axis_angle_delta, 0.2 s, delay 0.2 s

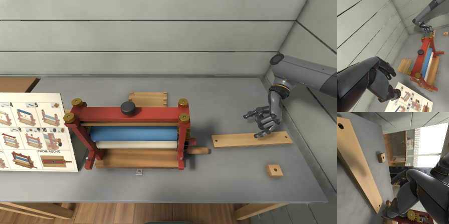R 484 -324 99, -9 71 -70, -100 -7 6, 49, tips 17 2 124, 27 90 125, 6 44 75, -13 40 66. L 375 350 448, 1 0 -100, -82 57 -1, 37, tips 17 -20 124, 26 -74 125, 6 -74 125, -13 -40 67. Base. Head 0 50. Camera 126 -1 611, 64 0 -77, 0 -100 0

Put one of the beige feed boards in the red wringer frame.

right position: -1.2 -1.7 -0.2; rotation: -0.82 0.53 -0.21 4.0; gripper: 4.9; thumb: 0.0 0.0 0.0; index: 0.0 0.0 0.0; middle: 0.0 0.0 0.0; ring: 0.0 0.0 -0.1
left position: 0.0 0.1 0.0; gripper: 3.7; thumb: 0.1 0.0 0.0; index: 0.0 0.0 0.0; middle: 0.0 0.0 0.0; ring: 0.0 0.0 0.0
base: 0.0 0.0 0.0
